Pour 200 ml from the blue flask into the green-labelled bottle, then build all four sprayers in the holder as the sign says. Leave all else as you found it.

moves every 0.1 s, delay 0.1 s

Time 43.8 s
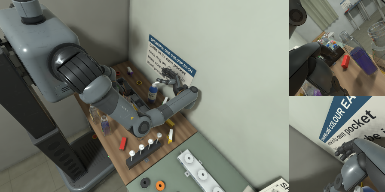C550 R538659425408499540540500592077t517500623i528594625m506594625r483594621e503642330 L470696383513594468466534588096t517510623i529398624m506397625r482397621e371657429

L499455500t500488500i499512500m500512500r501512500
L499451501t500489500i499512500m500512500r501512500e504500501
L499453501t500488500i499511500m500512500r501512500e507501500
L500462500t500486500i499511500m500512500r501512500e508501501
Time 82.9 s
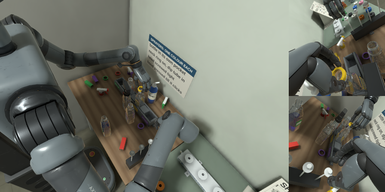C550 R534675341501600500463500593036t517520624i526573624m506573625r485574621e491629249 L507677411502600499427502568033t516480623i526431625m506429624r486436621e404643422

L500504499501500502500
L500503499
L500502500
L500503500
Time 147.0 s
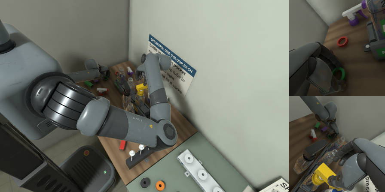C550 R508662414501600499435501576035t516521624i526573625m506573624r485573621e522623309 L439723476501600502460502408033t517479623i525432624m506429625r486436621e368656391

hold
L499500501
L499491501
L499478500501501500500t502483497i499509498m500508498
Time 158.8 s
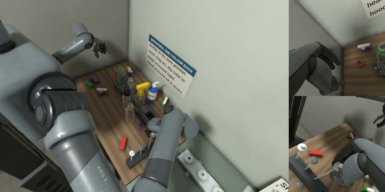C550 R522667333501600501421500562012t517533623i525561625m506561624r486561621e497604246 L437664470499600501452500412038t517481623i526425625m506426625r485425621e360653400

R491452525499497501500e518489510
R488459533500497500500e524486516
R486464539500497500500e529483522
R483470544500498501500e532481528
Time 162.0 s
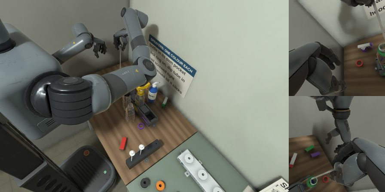C550 R473641459501600501409500541012t517533623i525561625m506561624r486561621e504603364 L437664470499600501452500412038t517481623i526425625m506426625r485425621e360653400

hold
R501503504502500500500
R501507508503500499500
R501510507502500499500
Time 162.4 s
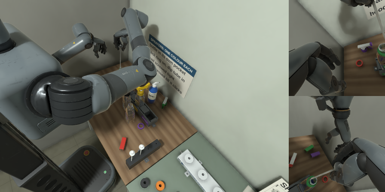C550 R474641460501600502409500541012t517533623i525561625m506561624r486561621e504603364 L437664470499600501452500412038t517481623i526425625m506426625r485425621e360653400

R500513503
R500519499501500500500
R500524498
R500534498
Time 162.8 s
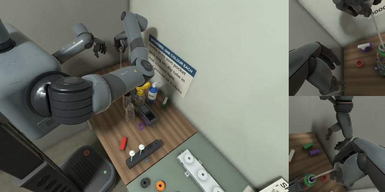C550 R474647462501600504409500541012t517533623i525561625m506561624r486561621e502605365 L437664470499600501452500412038t517481623i526425625m506426625r485425621e360653400

R500543498e495514498
R499548497e493515498
R500547497e491515499
R499538497
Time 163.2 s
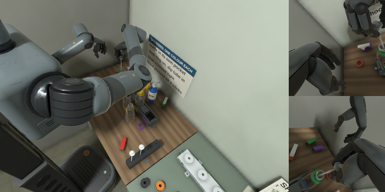C550 R474665461501600504409500541012t517533623i525561625m506561624r486561621e500611364 L437664470499600501452500412038t517481623i526425625m506426625r485425621e360653400

R500527498t500497500i500503500m500503500r500503500
R500514499t500491500i501509500m500508500r499509500
R500505499t500490500i501510500m500510500r499510500
R500500500m500507500
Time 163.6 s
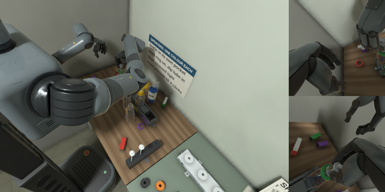C550 R474677460501600504409499541019t517529623i525565625m506565624r486565621e496615364 L437664470499600501452500412038t517481623i526425625m506426625r485425621e360653400

hold
hold
hold
hold
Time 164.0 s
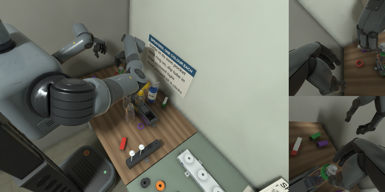C550 R474677460501600504409499541033t517522623i526572625m506572624r485572621e496615364 L437664470499600501452500412038t517481623i526425625m506426625r485425621e360653400

hold
hold
hold
hold
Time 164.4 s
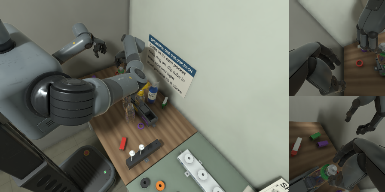C550 R474677460501600504409499541033t517522623i526572625m506572624r485572621e496615364 L437664470499600501452500412038t517481623i526425625m506426625r485425621e360653400

hold
hold
hold
hold
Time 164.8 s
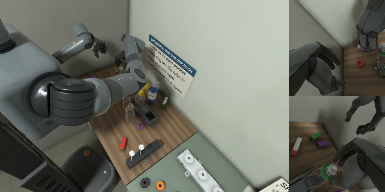C550 R474677460501600504409499541033t517522623i526572625m506572624r485572621e496615364 L437664470499600501452500412038t517481623i526425625m506426625r485425621e360653400

hold
R500488499t500497500i500502500m500503500r500502500
R503477498
R517474492501501500500m500502500r500502500
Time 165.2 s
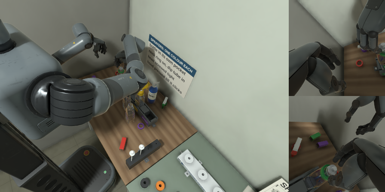C550 R474675460501600504409499541034t517522623i526572625m506572624r485572621e497615363 L437664470499600501452500412038t517481623i526425625m506426625r485425621e360653400

R531478483502503499500i500501500
R541486477503503499500
R546494475503503500500
R547499475502503500500e524501470
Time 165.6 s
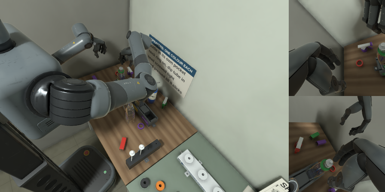C550 R485666454503600507410500544038t517520623i526574625m506574624r485574621e508615354 L437664470499600501452500412038t517481623i526425625m506426625r485425621e360653400

R546500475502503499500e522499470
R546500475502503498500
R546501474502503499500
R547501474502503499500
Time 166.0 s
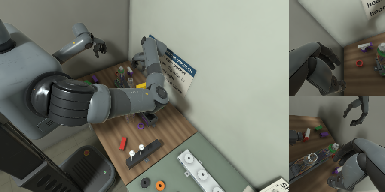C550 R505666443505599511412499548038t517519623i526574625m506574624r485574621e517615341 L437664470499600501452500412038t517481623i526425625m506426625r485425621e360653400

R547500475502503498500
R547500475502503498500
R547501475502503498500
R546502475502503498500
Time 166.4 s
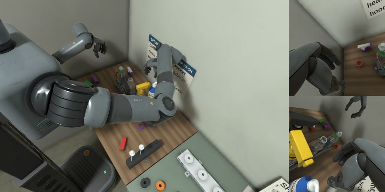C550 R526666432507599514415499552038t517519623i526574625m506574624r485574621e522615330 L437664470499600501452500412038t517481623i526425625m506426625r485425621e360653400

R545505475502503498500e507495483
R541515477502503498500e504498488
R535528480502503498500e500504493
R523540487502503498500
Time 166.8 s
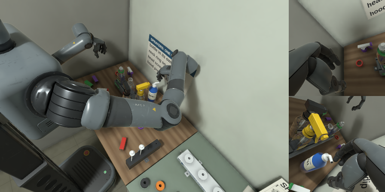C550 R545669421511598517417499556038t517519623i526574625m506574624r485574621e525614323 L437664470499600501452500412038t517481623i526425625m506426625r485425621e360653400

R513548493502503498500
R504551497502503498500
R500549499502503497500
R499540500
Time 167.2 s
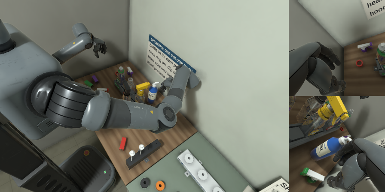C550 R552688418514597520419499559038t517519623i526574625m506574624r485574621e521620324 L437664470499600501452500412038t517481623i526425625m506426625r485425621e360653400

R499528500
R499514500
hold
hold
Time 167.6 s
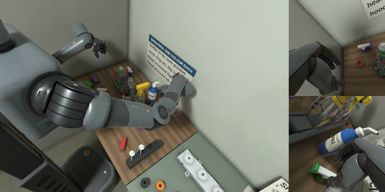C550 R552701418516597520420500560038t517519623i526574625m506574624r485574621e517624328 L437664470499600501452500412038t517481623i526425625m506426625r485425621e360653400

hold
hold
R501506500501500500500
R501513501
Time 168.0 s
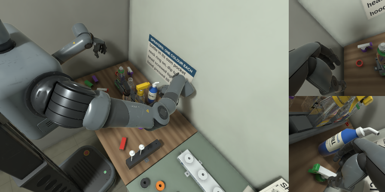C550 R552701418516597520420500560038t517519623i526574625m506574624r485574621e517624328 L437664470499600501452500412038t517481623i526425625m506426625r485425621e360653400

R500518501
R500520501500501500500t500503500i500497500m500497500r500497500
R500519500t500504500i500498500m500499500
R500514500t501511498i500494499m500497499
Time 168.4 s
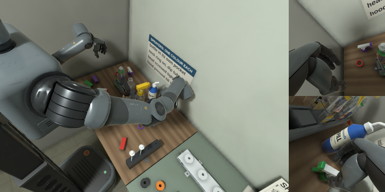C550 R552708418516596521421500561037t517520623i526573625m506574624r485574621e514625334 L437664470499600501452500412038t517481623i526425625m506426625r485425621e360653400

R500508499t500502500i500498500m500499500
Rt501507499i500495499m500497500
Rt500496501i500502501m500500501
Rt500499500i500499500m500498500r500497500
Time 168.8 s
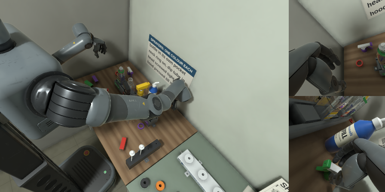C550 R552712418516596521421500561027t517526623i526569624m506571624r485571621e512625339 L437664470499600501452500412038t517481623i526425625m506426625r485425621e360653400

Rt499501501i500496500m500495500r500495500
hold
Rt500503500i500496500m500495500r500495500
Rt500504500i500496500m500495500r500495500
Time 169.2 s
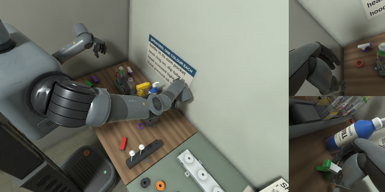C550 R552712418516596521421500561022t517527624i525565624m506567624r486567621e512625339 L437664470499600501452500412038t517481623i526425625m506426625r485425621e360653400

Rt500504500i500496500m500495500r500495500
Rt500504500i500496500m500495500r500495500
Rt500499500i500496500m500501500r500495500
Rt500502499i500501500m500499499r500495500
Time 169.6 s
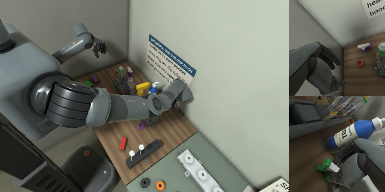C550 R552712418516596521421500561015t517530624i525561625m506563625r486561621e512625339 L437664470499600501452500412038t517481623i526425625m506426625r485425621e360653400

Rt501510497i500497498m500497498
Rt502519494i499492497m500494498r500498499
Rt502523492i499488496m500493498r500497499
hold
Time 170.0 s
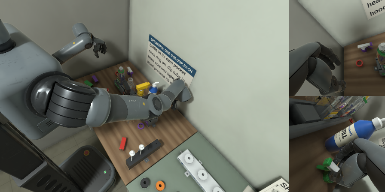C550 R552712418516596521421500561013t517532623i525561624m506562624r486558621e512625339 L437664470499600501452500412038t517481623i526425625m506426625r485425621e360653400

hold
Ri499488496
Rm500493497r500497499
hold
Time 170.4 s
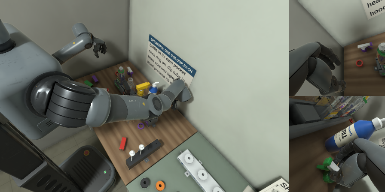C550 R552712418516596521421500561012t517532623i525561624m506561625r487557621e512625339 L437664470499600501452500412038t517481623i526425625m506426625r485425621e360653400

R500498500
R500488500
R500476500
R500463500500503500500e518495466
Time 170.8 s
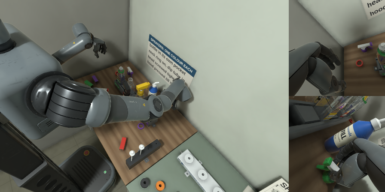C550 R552710418516596521421500561012t517532623i525561624m506561624r487557621e514625336 L437664470499600501452500412038t517481623i526425625m506426625r485425621e360653400

R500452500500505500500e520490463
R499447500501505501500e518487467
R499446501501505501500
R500446501500506501500
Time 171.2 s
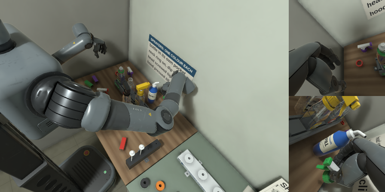C550 R552691418517596520425500566012t517532623i525561624m506561624r487557621e521622321 L437664470499600501452500412038t517481623i526425625m506426625r485425621e360653400

R499446502500506500500t501520493
R495448503500506500500
R488449506500506501500
R476458512500506501500
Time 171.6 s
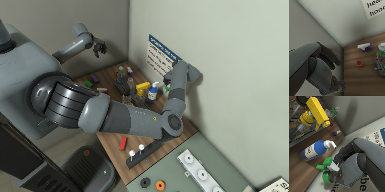C550 R551668418519596519431500572012t517532623i525561624m506561624r487557621e526615313 L437664470499600501452500412038t517481623i526425625m506426625r485425621e360653400

R464470518501506500500e503493500
R456484521501506500500e500499504
R452494522500505501500e497505510
R451498523500505501500e495508514
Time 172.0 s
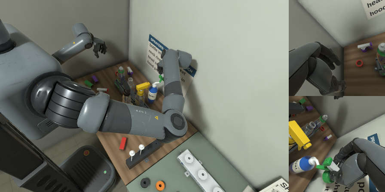C550 R538655425520596518438499578012t517532623i525561624m506561624r487557621e527612312 L437664470499600501452500412038t517481623i526425625m506426625r485425621e360653400

R452499523501506500500
R451500523501506500500
R450500522500506500500
R450499523500506500500
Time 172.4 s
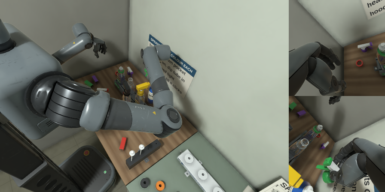C550 R517655435521596516444498583012t517532623i525561624m506561624r487557621e525616320 L437664470499600501452500412038t517481623i526425625m506426625r485425621e360653400

R451500523501506500500
R451500523501506501500
R451500522500506501500
R451500522500505500500
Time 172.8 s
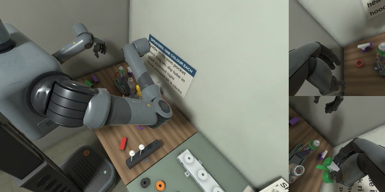C550 R495655445522596514452498588012t517532623i525561624m506561624r487557621e518621332 L437664470499600501452500412038t517481623i526425625m506426625r485425621e360653400

R452502522501505500500
R454506521501506500500
R458513519500506500500
R474519512
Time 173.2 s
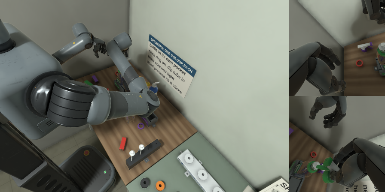C550 R475656454523597512460498592012t517532623i525561624m506561624r487557621e508625345 L437664470499600501452500412038t517481623i526425625m506426625r485425621e360653400

R490522504501501500500
R500515499
hold
hold
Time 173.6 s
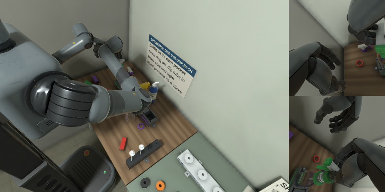C550 R468664458524596512463498593012t517532623i525561624m506561624r487557621e502628348 L437664470499600501452500412038t517481623i526425625m506426625r485425621e360653400

hold
R499500501
R499501501500500499500
R499503500500500498500
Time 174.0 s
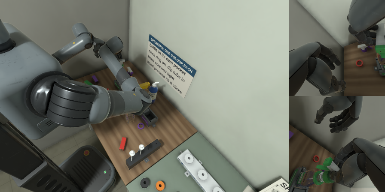C550 R468664458524596512463497593012t517532623i525561624m506561624r487557621e502628348 L437664470499600501452500412038t517481623i526425625m506426625r485425621e360653400

R499504500
R499505500
R500505500
R500505500
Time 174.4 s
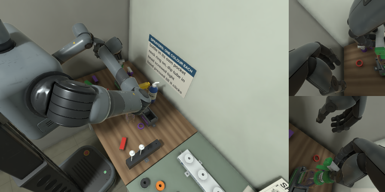C550 R468665458525596512463498593012t517532623i525561624m506561624r487557621e501628349 L437664470499600501452500412038t517481623i526425625m506426625r485425621e360653400

R500504500
R500503499
R500503499
R500503500
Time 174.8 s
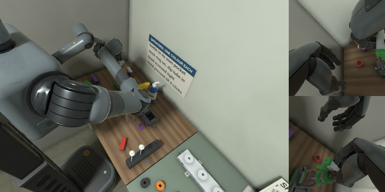C550 R468667458525596512463498593012t517532623i525561624m506561624r487557621e501629348 L437664470499600501452500412038t517481623i526425625m506426625r485425621e360653400

R500502500
R500502500
R500504500
R500505500t501519494r500497499
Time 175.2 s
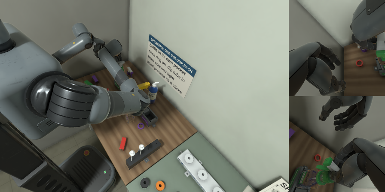C550 R467668458525596512463498593012t517532623i525561624m506561624r487557621e501629348 L437664470499600501452500412038t517481623i526425625m506426625r485425621e360653400

R500504500
R500502500
hold
hold
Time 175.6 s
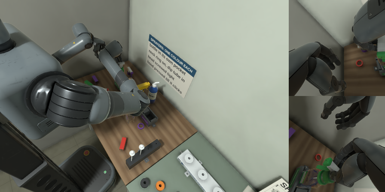C550 R468670458525596512463498593012t517532623i525561624m506561624r487557621e500630348 L437664470499600501452500412038t517481623i526425625m506426625r485425621e360653400

hold
hold
hold
R500501500500501500500
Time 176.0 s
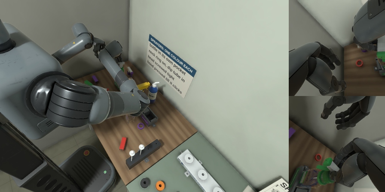C550 R468670458525596512463498593012t517532623i525561624m506561624r487557621e500630348 L437664470499600501452500412038t517481623i526425625m506426625r485425621e360653400

R499501501500507500500
R499501503500514500500
R499501504500518500500
R499501505500519500500
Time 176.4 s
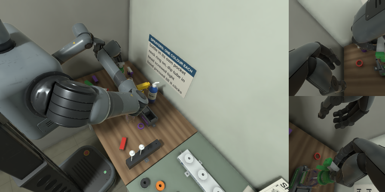C550 R467670458526596510473498596012t517532623i525560624m506561624r487557621e498631349 L437664470499600501452500412038t517481623i526425625m506426625r485425621e360653400

R499501505500519500500
R500501504500519500500
R500501503500515500500e492496510
Re507487509
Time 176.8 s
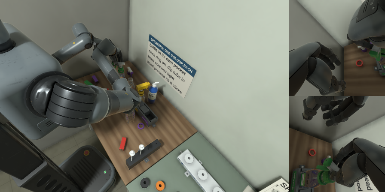C550 R467670460528596502500498600012t517532623i525560624m506561624r487557621e491633353 L437664470499600501452500412038t517481623i526425625m506426625r485425621e360653400

R500501501500504500500e513483509
R501501501500503500500e515480510
Re517475510
R500501501500503500500e514474511
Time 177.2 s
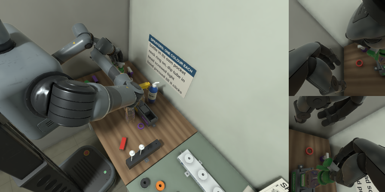C550 R467670460528596500509498600012t517532623i525560624m506561624r487557621e495626357 L437664470499600501452500412038t517481623i526425625m506426625r485425621e360653400

Re512472511
Re512467512
Re511463513
R500501501500503501500e504473511
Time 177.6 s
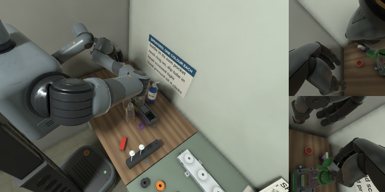C550 R467670461529596499512497599012t517532623i525560624m506561624r487557621e501613362 L437664470499600501452501412038t517481623i526425625m506426625r485425621e360653400

hold
hold
R500501500
R500501500500500500500
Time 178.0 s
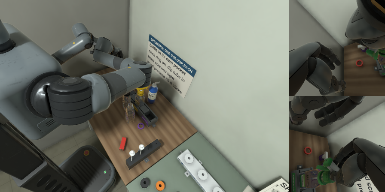C550 R467670461528596498515497599012t517532623i525560624m506561624r487557621e502606364 L437664470499600501452500412038t517481623i526425625m506426625r485425621e360653400

hold
hold
hold
hold
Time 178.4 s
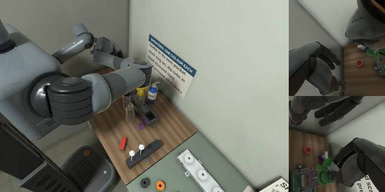C550 R467670461528596498515497599012t517532623i525560624m506561624r487557621e502606364 L437664470499600501452500412038t517481623i526425625m506426625r485425621e360653400

hold
hold
hold
hold
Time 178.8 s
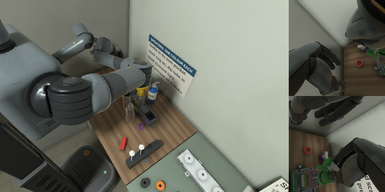C550 R467670461528596498515497599012t517532623i525560624m506561624r487557621e502606364 L437664470499600501452500412038t517481623i526425625m506426625r485425621e360653400

hold
hold
hold
hold
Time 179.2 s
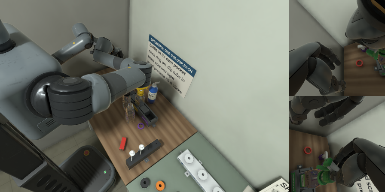C550 R467670461528596498515497599012t517532623i525560624m506561624r487557621e502606364 L437664470499600501452500412038t517481623i526425625m506426625r485425621e360653400

hold
hold
hold
hold
